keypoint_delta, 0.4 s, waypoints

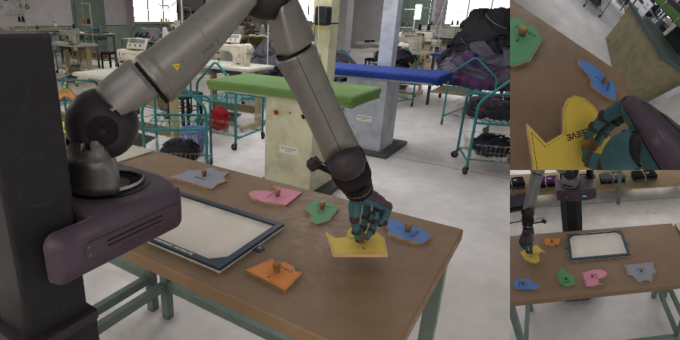R 254 477 910, 0 100 0, 73 0 69, 10, tips 15 31 124, 24 57 126, 5 56 125, -10 42 57, -21 39 53. Base. Camera 554, 0 33 94, 100 -1 0

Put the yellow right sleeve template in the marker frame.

R445494532514500503484500499t501511497i499494498m500496498r500500499l501500500 B500500500
